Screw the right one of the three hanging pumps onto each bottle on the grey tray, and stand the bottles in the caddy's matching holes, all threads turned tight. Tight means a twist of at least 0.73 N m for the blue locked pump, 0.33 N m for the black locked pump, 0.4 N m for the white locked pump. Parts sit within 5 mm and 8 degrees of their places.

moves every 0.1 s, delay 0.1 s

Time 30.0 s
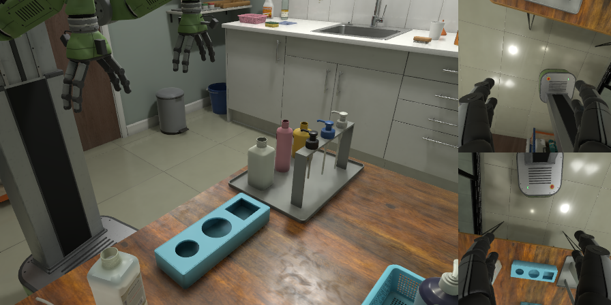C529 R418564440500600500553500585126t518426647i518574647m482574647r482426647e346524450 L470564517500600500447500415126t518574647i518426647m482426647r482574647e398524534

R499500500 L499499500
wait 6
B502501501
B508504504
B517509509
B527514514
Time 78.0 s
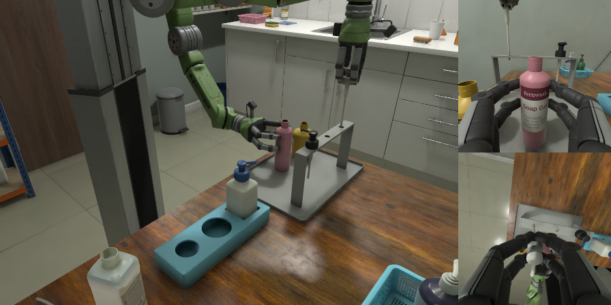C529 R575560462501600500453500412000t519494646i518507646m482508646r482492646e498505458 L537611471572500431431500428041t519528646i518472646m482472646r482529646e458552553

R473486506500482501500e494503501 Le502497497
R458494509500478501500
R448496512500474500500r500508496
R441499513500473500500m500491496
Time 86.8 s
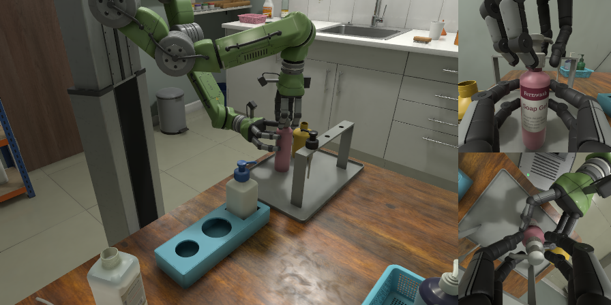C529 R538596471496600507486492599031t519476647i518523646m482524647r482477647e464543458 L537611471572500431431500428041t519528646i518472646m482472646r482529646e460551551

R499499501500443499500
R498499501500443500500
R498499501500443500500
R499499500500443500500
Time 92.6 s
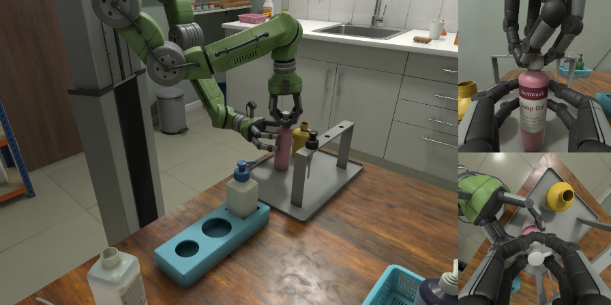C529 R538596471508600502599492493000t520498644i518505645m482505645r482496645e458550458 L536611471571500430430500429041t519527645i518470647m482470647r482527645e460551551

R498498501501507501500
R499498501501507500500m500462471
R499499501501507500500
R498499501501507500500
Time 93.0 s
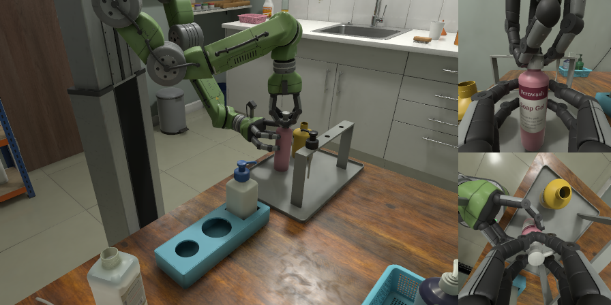C529 R538596471509600501598492485000t520499644i518505645m482505645r482496645e458550458 L536611471571500430430500429041t519526645i518470647m482470647r482526645e460550551

R498499501501507501500
R498499501501507501500
R498499501502507500500
R498499501502508500500 Lt499471488i500548474m500547476r500460482
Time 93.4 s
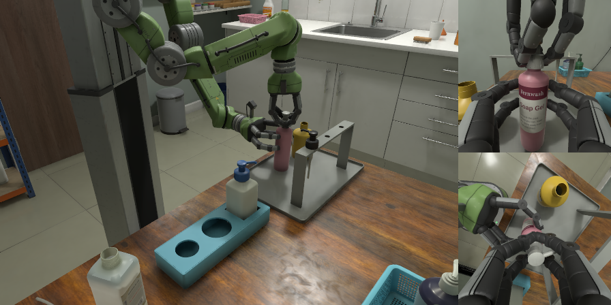C529 R538596471508600500597492477000t520499644i518505645m482505645r482496645e458550459 L536611471571500430430500429041t519526645i518470647m482470647r482526645e460550551

R498498501502507500500
R499499501501505501500
R499500500500499500500 L499500500500500500500
hold
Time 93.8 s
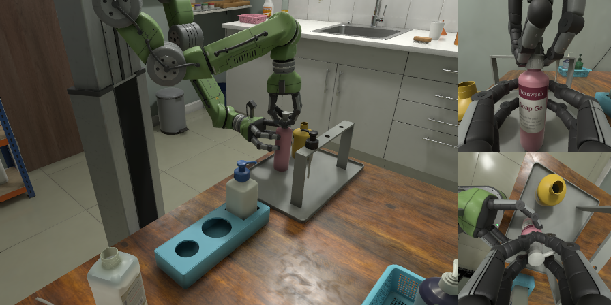C529 R537596471509600499595492471000t520499644i518505645m482505645r482496645e458550459 L536611471571500430430500429041t518526645i518470647m482470647r482526645e460550551

R499499500
hold
hold
R499499500501499500500t499522485i500463472m500463472r500536473
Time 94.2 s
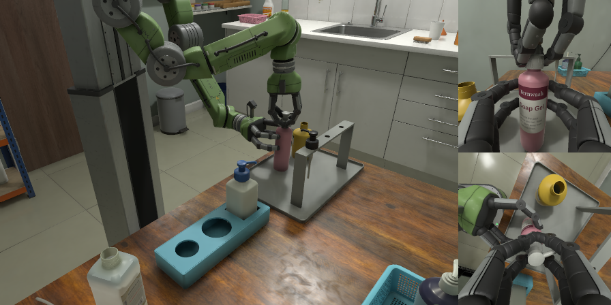C529 R538596470509600499596491474000t520500643i518505645m482505645r482496645e458550459 L536611471570500429429501430041t518526645i518470647m482470647r482526645e459550551

R499499500501495500500t499511492i500475483m500475483r500524484 Lr500461483
R499499500501491500500t499492500i500498496m500499496r500500497
R499499500500488500500t499480503i500515501m500515501r500484501
R499499500500488500500t499480504i500518502m500516502r500484502
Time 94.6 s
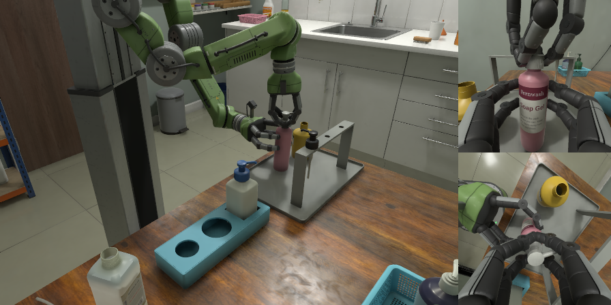C529 R538596470509600500598491481000t520498643i518505645m482506645r482494645e457550458 L536611471570500429429501430041t518527645i518470647m482470647r482527645e459550551

R499499500500491500500t499481504i500520503r500484502 Li500546475m500547474r500459482
R497501500500495501500t498484503i500510501m500507501r500488501
Rt498486503i500502500r500490501 Lt501467487i500543478m500544477r500457480
R498500499500499500500t499494502i500498500r500496501
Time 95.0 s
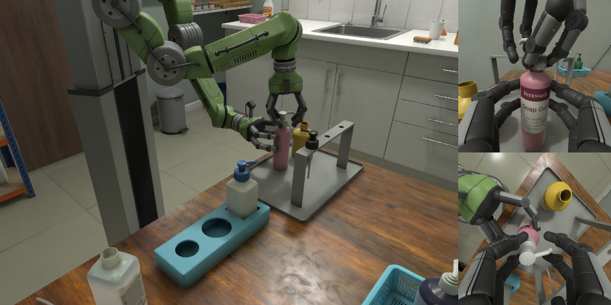C529 R538596471509600501599491494029t519479646i518524647m482521647r482478646e458549458 L536611471571500429429501429041t518529646i518473645m482472645r482529646e459550551

Rt500503500r500502500
R499500500t501506499r500504500
Rr500504500
R499499500500499500500t500504500i500497500m500497500 Lt500475492i500534486m500534486r500465487
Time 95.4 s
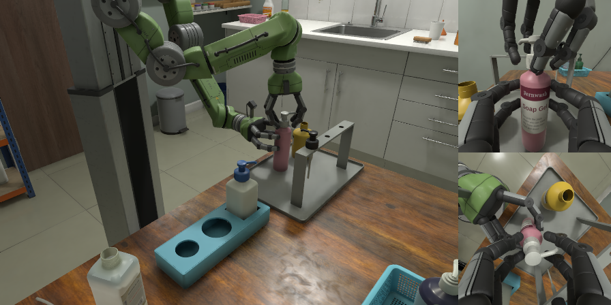C529 R538596470509600501599491495030t518476647i518522647m482522647r482476647e457550458 L536611471571500430430501429041t519529646i518472645m482472645r482529646e459550551

R498499500500495500500t500505500i500495500m500495500r500505500 Lt500491498i500513497m500513497r500487497
R497499500500490500500t500505500i500495500m500495500r500505500 L499499499500499500500t500501500i500500501m500500501r500500501
R497498501500487500500t500506500i500495500m500495500r500505500 Lt500501500i500499500m500499500r500501500
R497498501500487500500t500505500i500495500m500495500r500505500 Lt500501500i500499500m500499500r500501500
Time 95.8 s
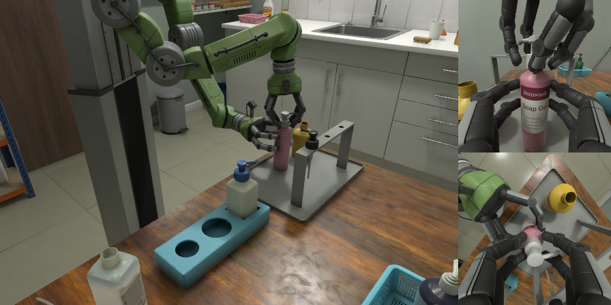C529 R537596471509600502600491502020t519482647i518518647m482518647r482480647e457550458 L536611471571501430430501429044t519530646i518471646m482471646r482530647e459550551

R497499500500492500500t500505500i500495500m500495500r500505500 L500500500499501500500t500502499i500499499m500499499r500502499
Rt500505500i500495500m500495500r500505500 Lt500505500i500495500m500495500r500506500
Rt500505500i500495500m500495500r500505500 L499499500t500512500i500488500m500488500r500511500
Rt500500499i500495500m500495500r500506500 Lt500510501i500489501r500510500
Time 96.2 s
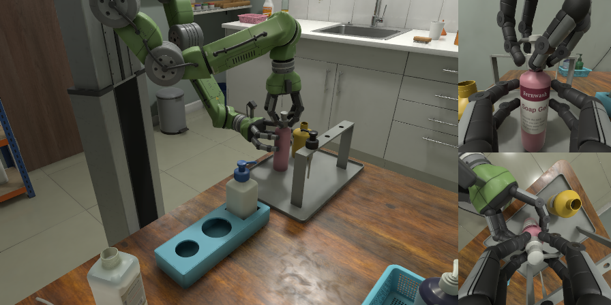C529 R536596471508600503599491514009t519488647i518513647m482512647r482486647e457550458 L536611471571500430430500429049t519534646i518468646m482468646r482533647e460551551

Rt500499500i500494500m500495500r500506500
Ri500499500m500494500r500506500
Rt500503499i500496498m500496498r500504498
Rt500507497i500491495m500492495r500509495
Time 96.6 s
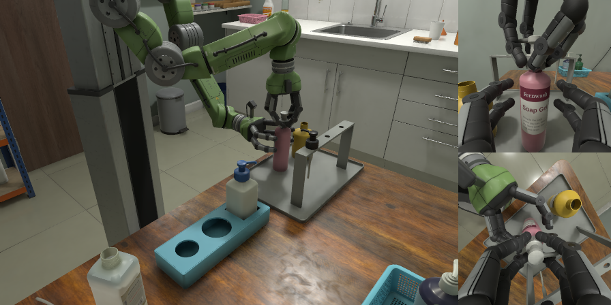C529 R536596471508600503599491514005t519488647i518509647m482508647r482490648e457549458 L536611471571500430430500429070t519543647i518458646m482458646r482542647e459550551

Rt500507497
Rt500506498m500493497
hold
hold
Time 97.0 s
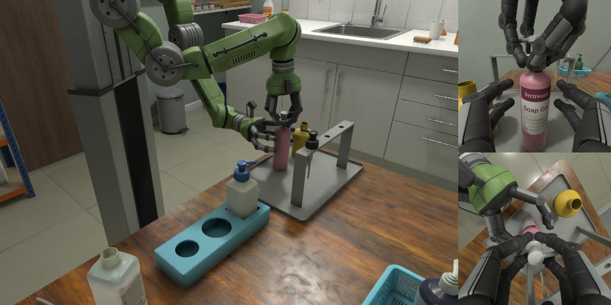C529 R536596471508600503599492514000t519491646i518508646m482506645r482492646e457550458 L536611471571500430430500429070t519543647i518458646m482457646r482542647e459550551

R500498501
R500497501
hold
hold
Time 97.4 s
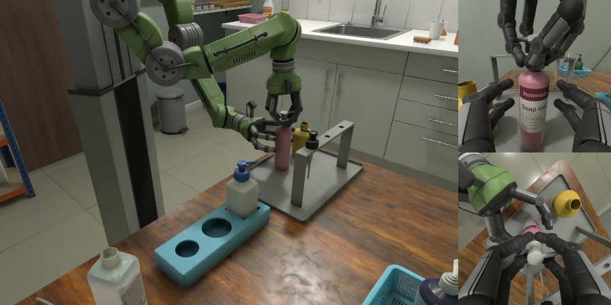C529 R537596471508600503599491514000t519492646i518508646m482506646r482492646e457549458 L536611471571500430430500429070t519543647i518458646m482457646r482542647e459550551

hold
R499489500 L492499507t500503500i500495500m500496501r500504500
R498478499 L484499515t500509500i500490500m500490501r500510500
R493472495 L476500524t500512500i500487500m500488500r500513500
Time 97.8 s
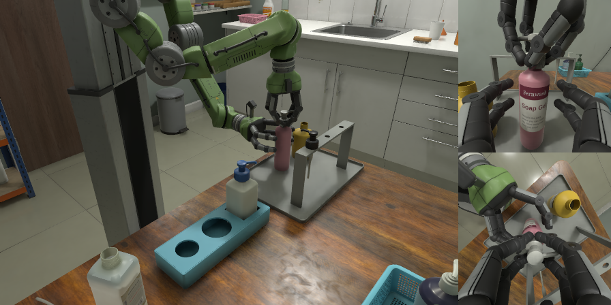C529 R537594471508600503599492514000t519492646i518508646m482506646r482492646e457549458 L535611472571500430430500429071t519544647i518457647m482456646r482543647e459550552

R485472490 L473500529500500499500
R474479481 L479502533
R465488472 L492505533500500500500
R458495465 L507509532501499501500
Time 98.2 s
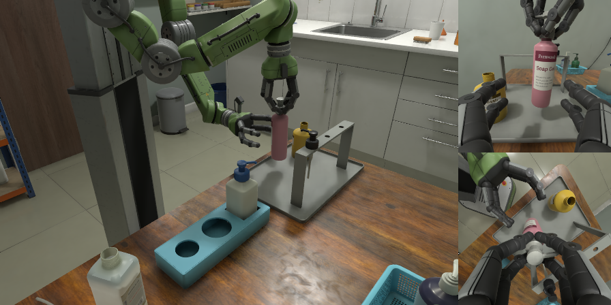C529 R531584467509600503599491514000t519492646i518508646m482506646r482492646e454548457 L526611484571500429429500429095t519556647i518445647m482445646r482555647e450549561

R455498461 L519512531502499502500m500499500
R454500459 L525513530502499502500
R454501459 L525514529502499503500
R455500458 L521511524502499502500
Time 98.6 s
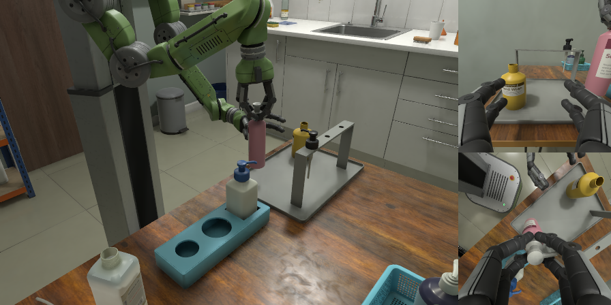C529 R513582451509600503599490514000t519492646i518508646m482506646r482492646e436549454 L532616497572503430430500428096t519556647i518444647m482444646r482556647e447550554

R457500457 L515508518502499502500
R459500455 L508505511
R461500453 L505502506
R463500450
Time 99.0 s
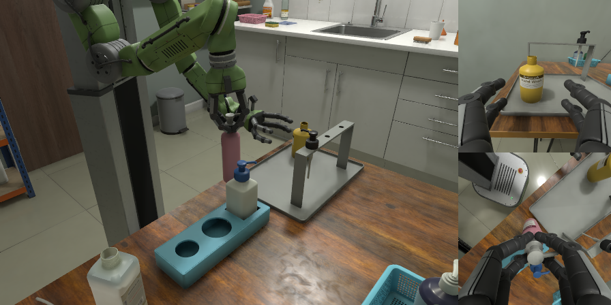C529 R495582433509600504599490514000t519492646i518508646m482506646r482492646e423547459 L539620505572507431431500428096t519556647i518444647m482444646r482556647e452551550

R466501448 L500500501
R471501446
R475500444 L500500500
R479500442
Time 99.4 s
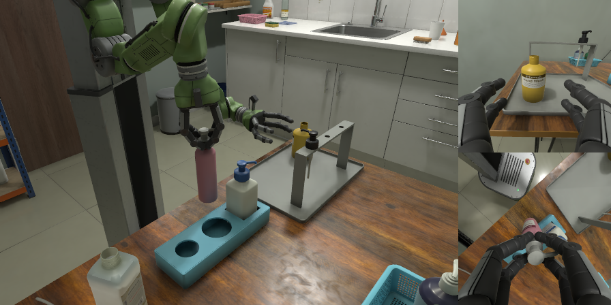C529 R481583412509600504599490514000t519492646i518508646m482506646r482492646e426545463 L540620505572507431431500428096t519556647i518444647m482444646r482556647e453551550

R483500442
R488500446
R493501453
R496502464
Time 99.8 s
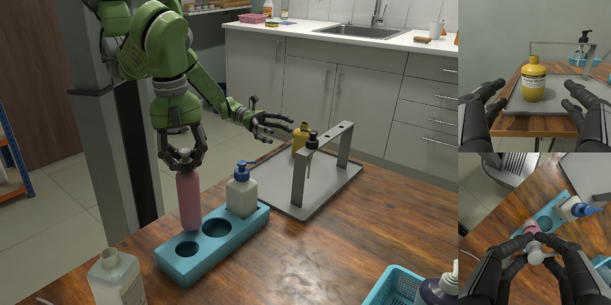C529 R474583389509600504599491514000t519492646i518508646m482506646r482492646e435544452 L540620505572507431431500428096t519556647i518444647m482444646r482556647e453551550

R497501475
R498500485
R499500492
hold
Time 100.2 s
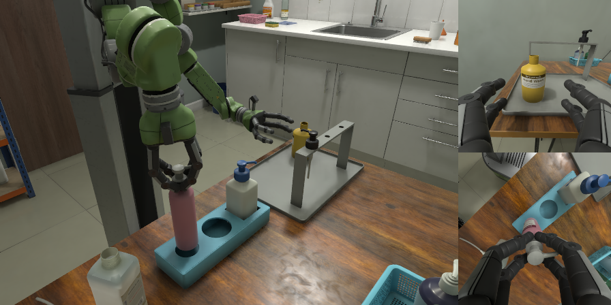C529 R473584377508600504599491514000t519492646i518508646m482506646r482492646e438543443 L540620505572507431431500428096t519556647i518444647m482444646r482556647e453551550

R499498500
hold
hold
hold
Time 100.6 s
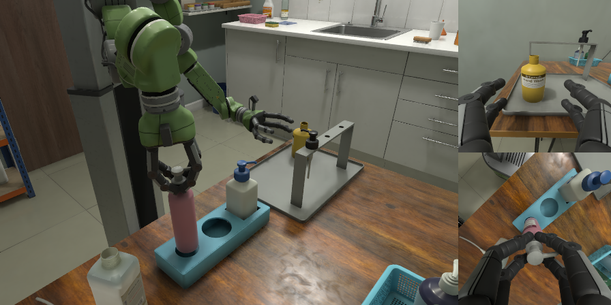C529 R473584376508600503599491514000t519492646i518508646m482506646r482492646e439543442 L540620505572507431431500428096t519556647i518444647m482444646r482556647e453551550

hold
R500499501
hold
R500499501
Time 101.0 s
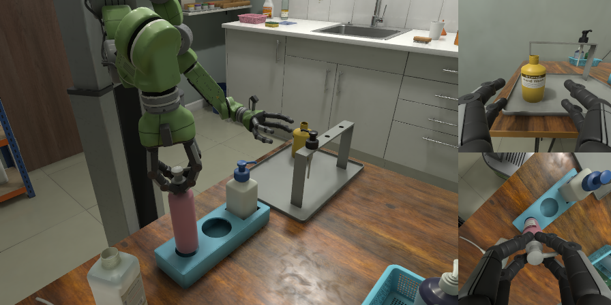C529 R473584376508600503599491514000t519492646i518507646m482506646r482492646e439543442 L540620505572507431431500428096t519556647i518444647m482444646r482556647e453551550

hold
hold
hold
R500500501
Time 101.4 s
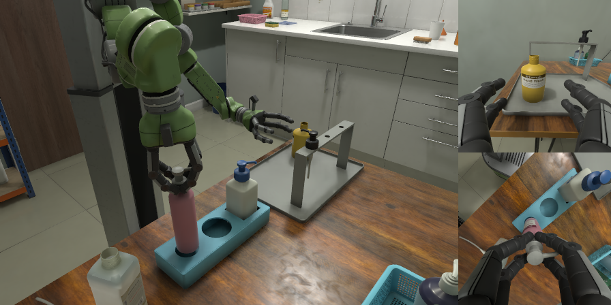C529 R473584376508600503599491514000t519492646i518507646m482506646r482492646e439544442 L540620505572507431431500428096t519556647i518444647m482444646r482556647e453551550

R500502501
R500504501
R499505501
R499505501
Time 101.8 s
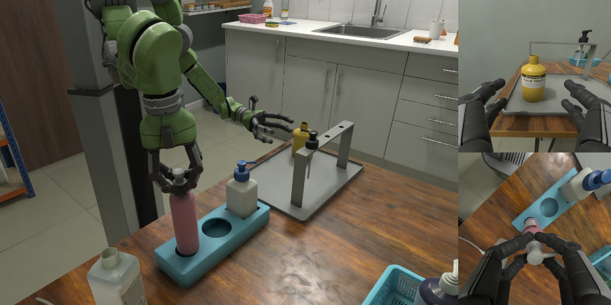C529 R474585376508600503599491514000t519492646i518507646m482506646r482492646e439544442 L540620505572507431431500428096t519556647i518444647m482444646r482556647e453551550

R499504501
R499504501
R500504501
R500504501
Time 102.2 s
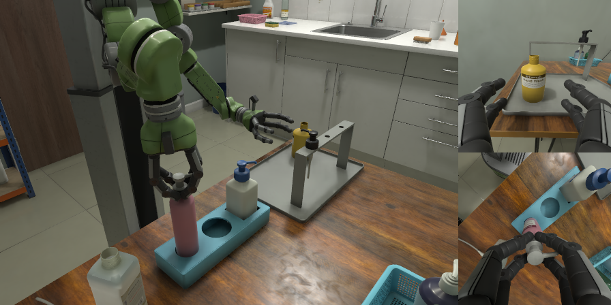C529 R473588376508600503599491514000t519492646i518507646m482506646r482492646e438545443 L540620505572507431431500428096t519556647i518444647m482444646r482556647e453551550

R499505501
R499504500
R499504500
R500505501
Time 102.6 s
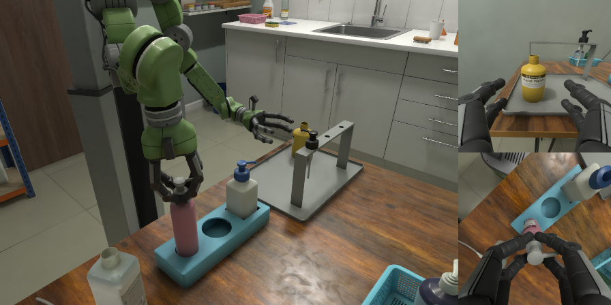C529 R473590376508600503599491514000t519492646i518507646m482506646r482492646e438546443 L540620505572507431431500428096t519556647i518444647m482444646r482556647e453551550

R500505502
R499504501
R499504501
R499504501
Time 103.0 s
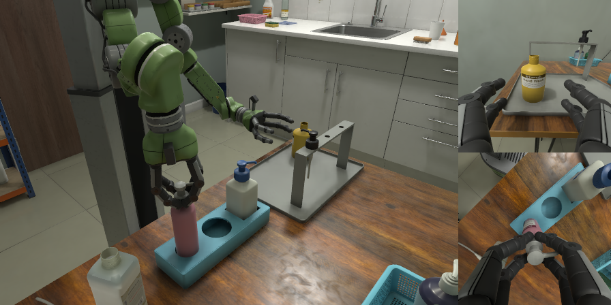C529 R474593376508600503599491514000t519492646i518507646m482506646r482492646e438547443 L540620505572507431431500428096t519556647i518444647m482444646r482556647e453551550

R500504501
R499504501
R499504501
R499503500
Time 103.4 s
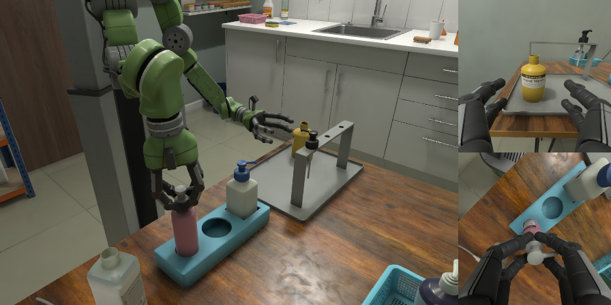C529 R474595376508600503599491514000t519492646i518507646m482506646r482492646e438547444 L540620505572507431431500428096t519556647i518444647m482444646r482556647e453551550

hold
hold
hold
hold
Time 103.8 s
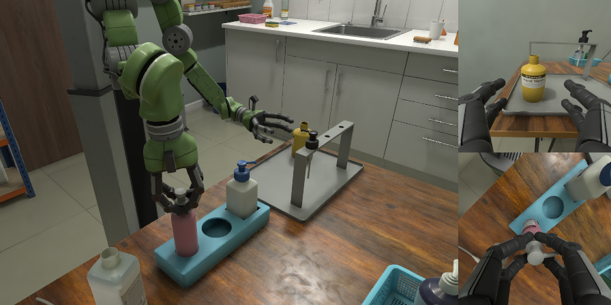C529 R473596376508600503599491514000t519492646i518507646m482506646r482492646e438548444 L540620505572507431431500428096t519556647i518444647m482444646r482556647e453551550

R500500501500499500500i500493497m500494497
Rt499498500i500499499m500501499r500501499
Rt499488501i500511501m500513501r500489501
Rt500482501i500519501m500521501r500481501
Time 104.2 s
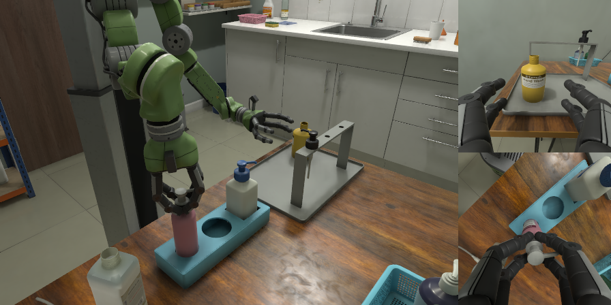C529 R474596376508600503599491515001t519491646i518508646m482506645r482492646e438548444 L540620505572507431431500428096t519556647i518444647m482444646r482556647e453551550

Rt500482501i500519501m500521501r500481501
Rt500488500m500513500r500485500
Rt500496500m500505500r500494500
R499497501m500502500
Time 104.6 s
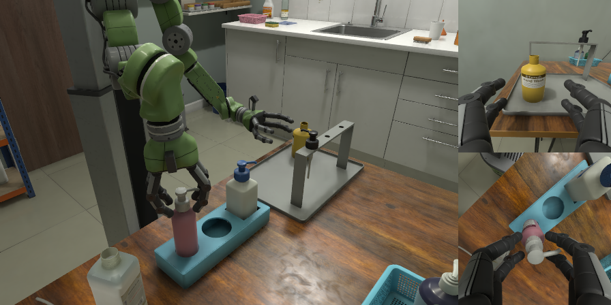C529 R474596376508600503599491515038t519472647i518526647m482527646r482473647e438548444 L540620505572507431431500428096t519556647i518444647m482444646r482556647e453551550

R499486501t500499500i500503500m500503500r500499500e500492499 L500500502e500501500
R500474502500498500500e500493499 L500501503e502500500
R504464504500490500500m500502500
R510464508501481500500
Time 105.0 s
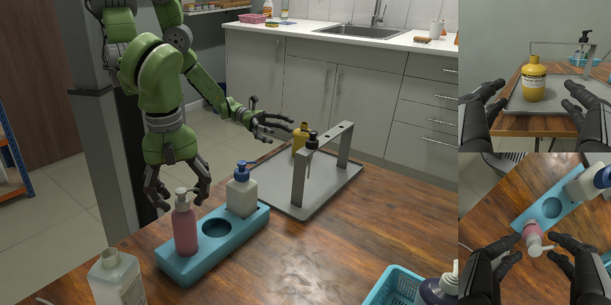C529 R473591377508600503598491516043t519470647i518530647m482530646r482470647e438546444 L540620506572507431431500428096t519556647i518444647m482444646r482556647e453551550

R521473516501469500500
R531485524501459499500 L500499501500499500500
R537493528501451499500
R538497528501446498500
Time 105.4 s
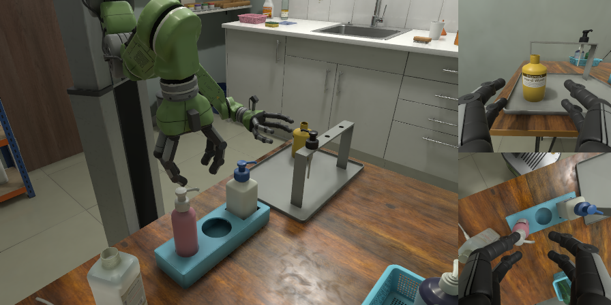C529 R482580383506600507584491554045t519470647i518531647m482530646r482470647e441540442 L540620506573507432431500427096t519556647i518444647m482444646r482556647e453551550

R536499528501444498500
R533499527501444498500
R532498526500444497500e512483500 L499500500e500501500
R532498525500444497500
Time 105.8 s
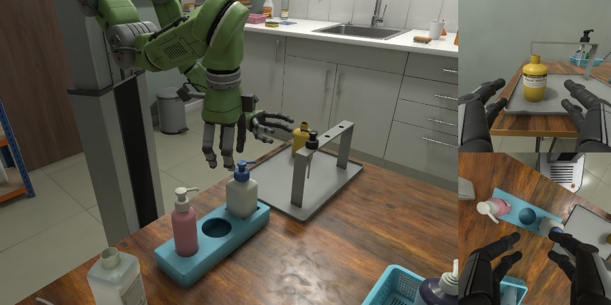C529 R497579394500599511520489597045t519470647i518531647m482530646r482470647e445534442 L540620506573507432432500427096t519556647i518444647m482444646r482556647e453551550

R531499524500444497500
R531499524500444496500
R531498524500444496500
R530499525500444496500
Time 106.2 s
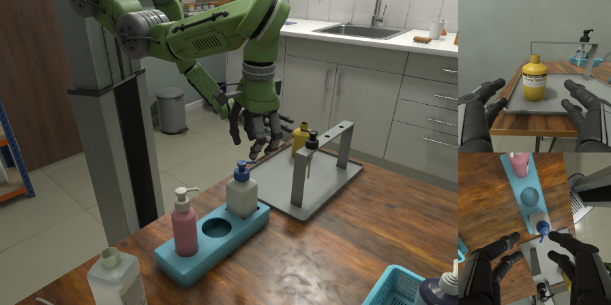C529 R510579404495599510442490581045t519470647i518531647m482530646r482470647e451529442 L540620506573507432432500427096t519556647i518444647m482444646r482556647e453551550

R531498526500444496500
R532499527500445496500
R535498528499445495500
R537499529499445495500
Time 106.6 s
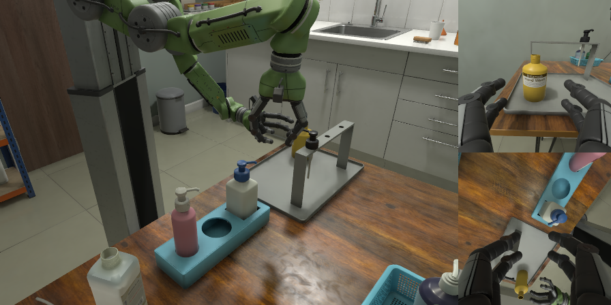C529 R526579416494600504400494503045t519470647i518531647m482530646r482470647e460524444 L540620506573507432432500427096t519556647i518444647m482444646r482556647e453551550

R539500532499447495500
R539501532499452495500
R533502527500466496500
R524503520500481497500
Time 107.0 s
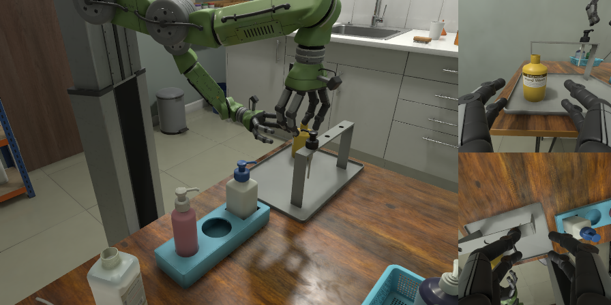C529 R541579427498600500419498441045t519470647i518531647m482530646r482470647e467522446 L540620506573507432432500427096t519556647i518444647m482444646r482556647e453551550

R514503511500492498500
R507502505
R502500502
hold
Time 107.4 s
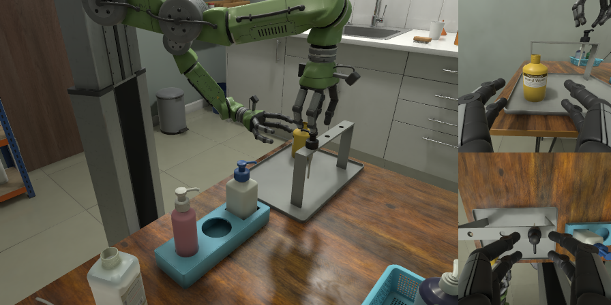C529 R548580433500600500431500427045t519470647i518531647m482530646r482470647e473522447 L540620506573507432432500427096t519556647i518444647m482444646r482556647e453551550

hold
hold
hold
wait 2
R498499499
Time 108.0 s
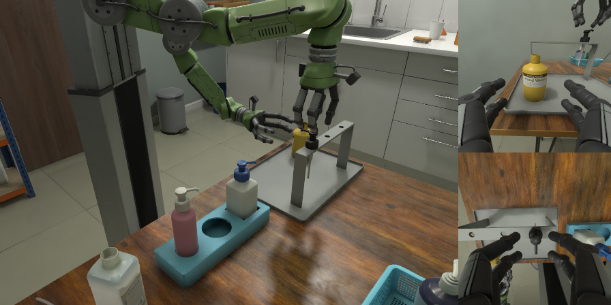C529 R549580433500600500431500428045t519470647i518531647m482530646r482470647e473522447 L540620506573507432432500427096t519556647i518444647m482444646r482556647e453551550

hold
hold
hold
R499509500t500504500i500496500m500497500r500504500 L506500494t499497500i500503500m500504500r500497500
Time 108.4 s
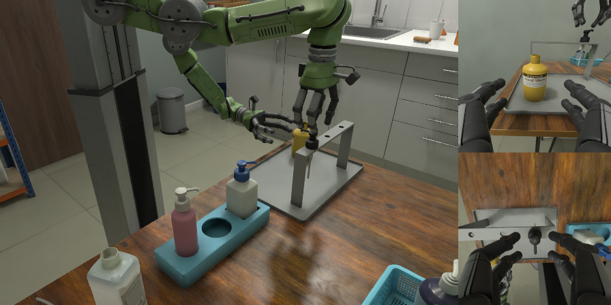C529 R548580433500600500431500428045t519470647i518531647m482530646r482470647e472522447 L540620506573507432432500427096t519556647i518444647m482444646r482556647e453551550

R498518499t500505500i500495500m500495500r500506500 L514501487t499495500i500505500m500506500r500495500
R498522499t500505500i500495500 L519501481i500505500r500495500
R499522499t500505500i500495500m500495500r500506500 L521502479500501500500t500497500i500505500m500506500r500495500
R499520500t500505500i500495500m500495500r500506500 L521502479i500505500m500506500r500495500
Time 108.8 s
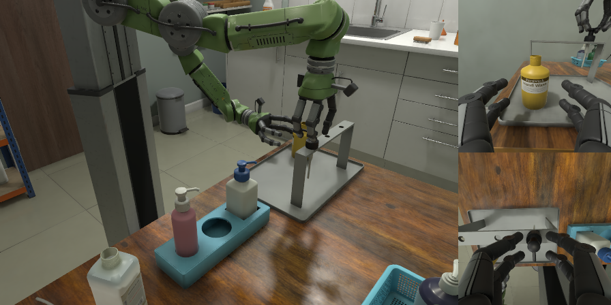C529 R548588433500600500431500428035t519475647i518526647m482526646r482475647e472524447 L546621500573507432432500427087t518551647i518449647m482450646r482551647e458552550

R498516500500500500500t500505500i500495500r500506500 L520502481t500498500i500505500m500506500r500495500
R499508500t500505500i500495500m500495500r500506500 L516501484t500497500i500505500m500505500r500495500
R498503500t500505500i500495500m500496500r500506500 L512500488t500497500i500505500m500505500r500495500
Rt500505500i500495500m500496500r500506500 L506500494t500496500i500505500m500505500r500495500
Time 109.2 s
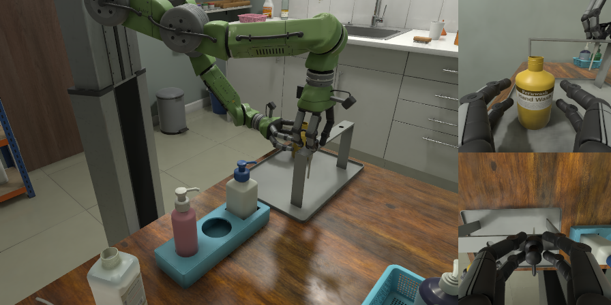C529 R548593432500600500431500428022t519481647i518520647m482521646r482482647e472527447 L555622492572506431431500428078t518549647i518454646m482456646r482546646e469552547

R499499501t500505500i500495500m500496500r500506500 Lt500496500i500505500m500505500r500495500
Rt500505500i500495500m500496500r500506500 Lt500496500i500505500m500505500r500495500
Rt500505500i500495500m500496500r500506500 Lt500496500i500505500m500505500r500495500
Rt500505500i500494500m500496500r500506499 Lt500496500i500505500m500500501r500495500
